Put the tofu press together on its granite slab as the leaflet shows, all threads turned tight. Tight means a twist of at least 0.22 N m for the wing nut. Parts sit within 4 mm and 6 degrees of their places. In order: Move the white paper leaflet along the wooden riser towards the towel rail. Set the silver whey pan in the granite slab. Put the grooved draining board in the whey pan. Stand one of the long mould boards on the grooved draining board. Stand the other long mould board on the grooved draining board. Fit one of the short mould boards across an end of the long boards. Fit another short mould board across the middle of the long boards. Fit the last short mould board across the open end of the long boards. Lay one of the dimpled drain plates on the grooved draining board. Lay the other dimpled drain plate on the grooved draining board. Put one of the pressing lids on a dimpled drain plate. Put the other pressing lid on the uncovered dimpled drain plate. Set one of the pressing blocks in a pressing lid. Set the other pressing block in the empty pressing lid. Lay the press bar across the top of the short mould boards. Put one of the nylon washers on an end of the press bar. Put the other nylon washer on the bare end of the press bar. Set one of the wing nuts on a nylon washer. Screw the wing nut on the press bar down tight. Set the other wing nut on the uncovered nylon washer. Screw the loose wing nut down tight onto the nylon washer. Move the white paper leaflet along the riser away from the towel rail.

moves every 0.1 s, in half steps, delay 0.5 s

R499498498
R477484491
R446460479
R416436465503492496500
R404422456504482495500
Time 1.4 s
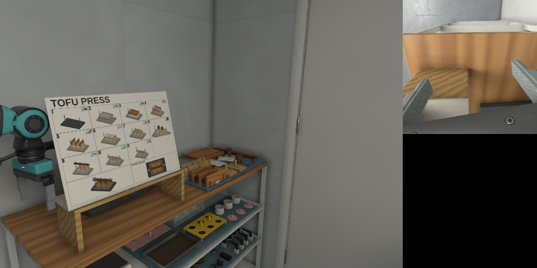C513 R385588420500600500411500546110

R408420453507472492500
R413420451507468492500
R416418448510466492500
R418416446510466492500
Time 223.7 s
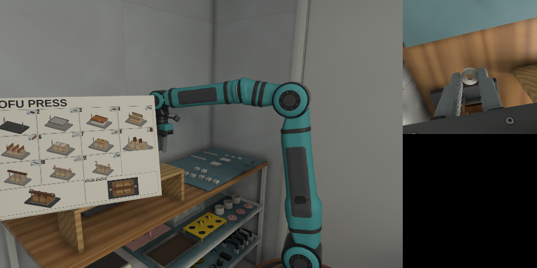C513 R452583536501600501577500436023

R399476404
R401478403
R402480405
R402482405
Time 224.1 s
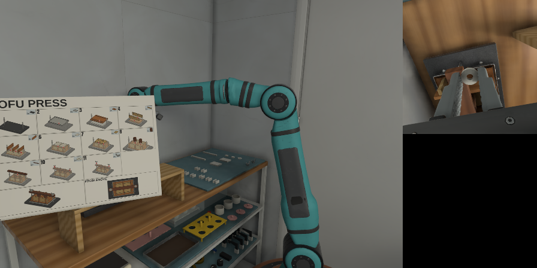C513 R436579522501600501577500436023

R402486405
R402490402
R404498401
R408510402
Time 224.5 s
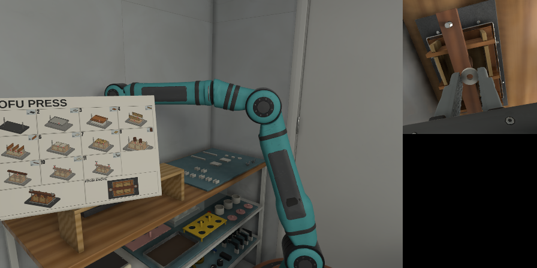C513 R416575504501600501577500436023

R421536415
R439558431
R465550459
R486526480
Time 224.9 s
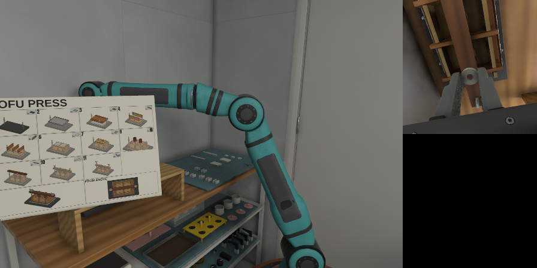C513 R399574488501600500577500436023

hold
R503498500
hold
hold
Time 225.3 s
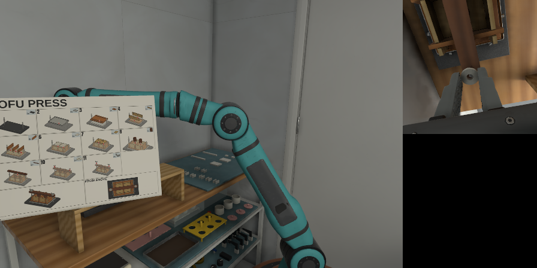C513 R387582475501600500577500436023

hold
R506496501
hold
hold
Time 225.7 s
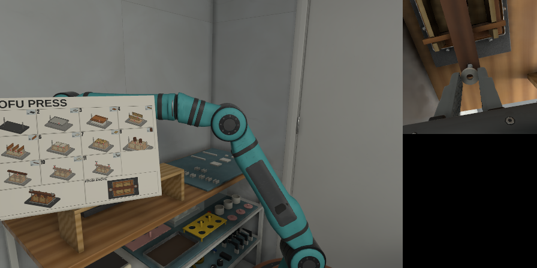C513 R387583474500600500577500436023

R504496502
hold
hold
R503498500
R504502499
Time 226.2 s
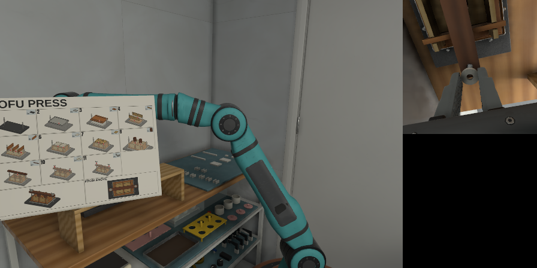C513 R387583475500600500577500436023

R504508499
R504510499
R502510499
R502510499
R503512500
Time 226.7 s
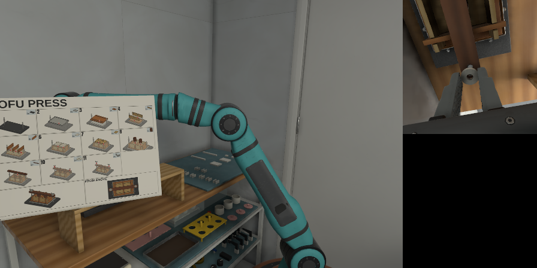C513 R387583475500600500577500436023

R503512500
R503510500
R503510500
R503510500
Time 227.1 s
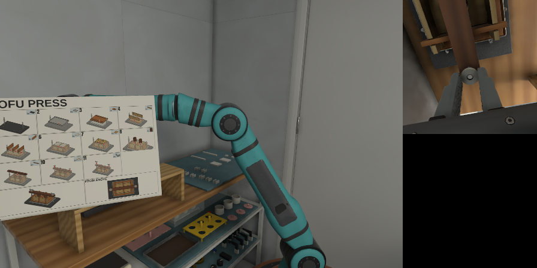C513 R387585475500600500577500436023

R503510500
R503508500
hold
hold
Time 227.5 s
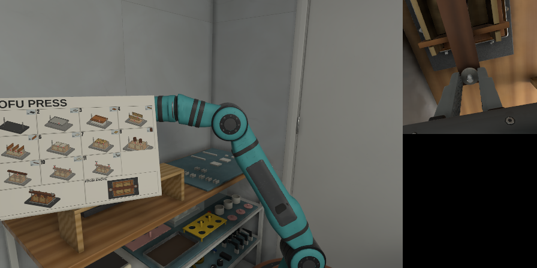C513 R387588475500600500577500436023

R504498499500500500510
hold
hold
R503498500
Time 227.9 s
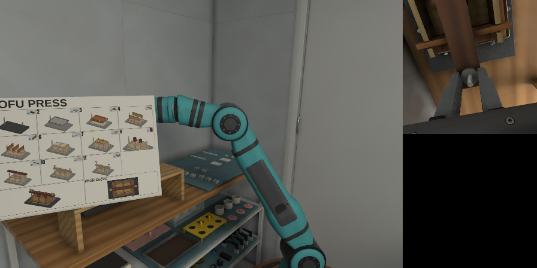C513 R387590475500600500577500436023

R503494500
R502478499
R507460505
R533452530501502502500
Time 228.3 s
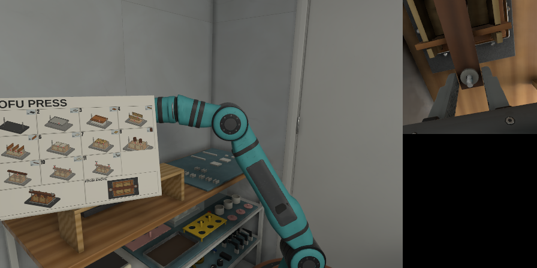C513 R387590475500600500577500436033

R564456564501504502500
R592468588498508501500
R602478595498508501500
R605490591500510500500
R607494590501510499500
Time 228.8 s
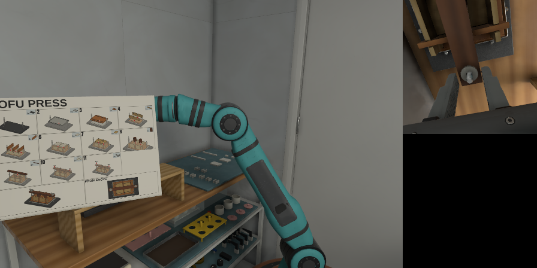C513 R388586476500600500577500436033

R610496589501510499500
R610498591500510500500
R613502588500510500500
R612504586500510500500
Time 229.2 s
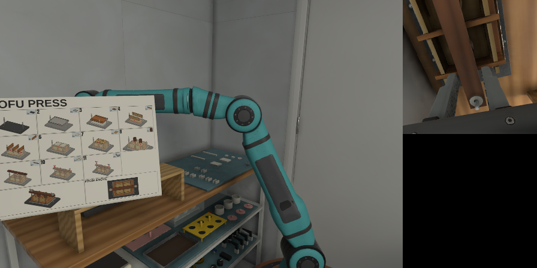C513 R404582491500600500574500433033

R613506585501510499500
R613508585501510499500
R613510584501510499500
R613510584500510500500
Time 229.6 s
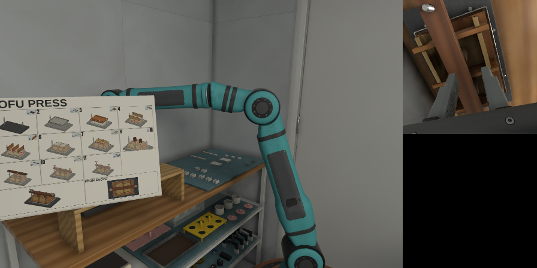C513 R422582506500600500570500428033

R613512584500510500500
R614512582502510501500
R614514582503510500500
R614514582503510500500
